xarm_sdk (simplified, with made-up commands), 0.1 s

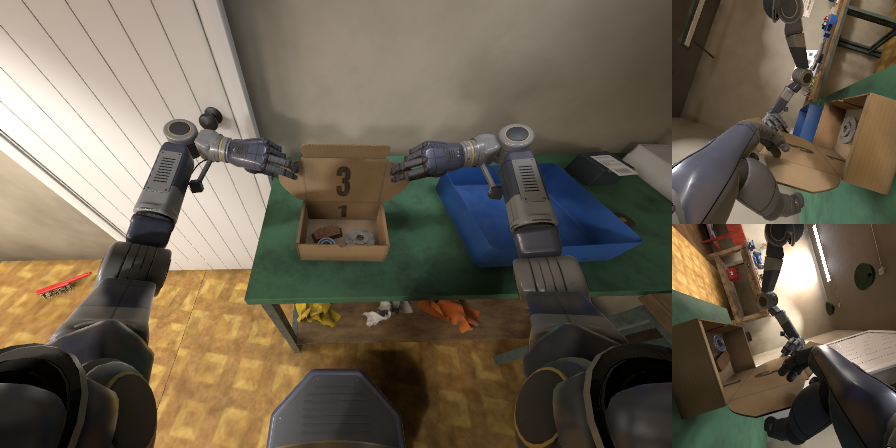R 580 -177 182, 36 64 -68, -46 76 47, 56, tips 15 11 124, 24 82 125, 6 83 126, -10 40 66, -22 39 59. L 591 134 182, 32 -66 -68, 50 73 -47, 57, tips 15 -11 124, 24 -83 125, 6 -83 125, -10 -40 66, -22 -39 60. Base. Head 0 50. Camera 112 0 552, 64 0 -77, 0 -100 0
right.set_servo_cartesian([580.3, -177.2, 181.9, 145.5, 34.2, -170.0])
right.set_gripper_position(500)
right.move_thumb(15.0, 11.1, 124.3)
right.move_index(24.1, 82.4, 125.5)
right.move_middle(6.2, 82.8, 125.5)
right.move_ring(-9.8, 40.1, 66.5)
right.move_little(-21.6, 39.4, 59.1)
left.set_servo_cartesian([591.2, 133.7, 181.9, -145.3, 34.1, 166.6])
left.set_gripper_position(503)
left.move_thumb(15.1, -10.9, 124.4)
left.move_index(23.7, -82.7, 125.2)
left.move_middle(6.0, -82.6, 124.8)
left.move_ring(-9.8, -40.4, 66.4)
left.move_little(-21.6, -39.4, 59.9)
base.move(0.0, 0.0, 0.0)
head.move(0.0, 50.0)

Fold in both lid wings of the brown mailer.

right.set_servo_cartesian([573.1, -171.9, 174.8, 142.5, 28.8, -180.0])
right.set_gripper_position(502)
right.move_thumb(15.1, 10.9, 124.3)
right.move_index(24.0, 82.6, 125.5)
right.move_middle(6.2, 82.9, 125.5)
right.move_ring(-9.9, 40.2, 66.6)
right.move_little(-21.4, 39.7, 58.5)
left.set_servo_cartesian([584.1, 129.1, 175.0, -142.7, 29.3, 176.0])
left.set_gripper_position(504)
left.move_thumb(15.2, -10.7, 124.3)
left.move_middle(6.0, -82.7, 124.8)
left.move_little(-21.4, -39.4, 60.0)
base.move(0.0, -0.1, 0.0)
